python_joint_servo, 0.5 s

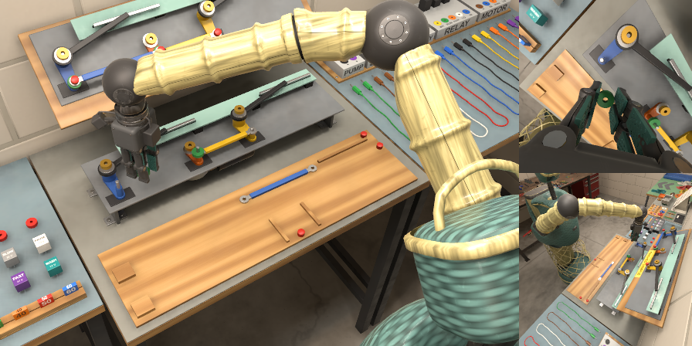R joints 128 10 53 83 -47 -72 26, 787 74 180, -1 0 -100, 47 -88 0, 25. Torso joints 539. Camera -17 416 1120, 51 -42 -75, -61 -79 3
arm.servo_j([2.235, 0.172, 0.926, 1.454, -0.814, -1.258, 0.445])
arm.gripper.move(0.025)
torso.move(0.539)

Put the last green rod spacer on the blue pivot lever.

arm.servo_j([2.165, 0.067, 0.925, 1.289, -0.800, -1.272, 0.459])
arm.gripper.move(0.000)
torso.move(0.540)
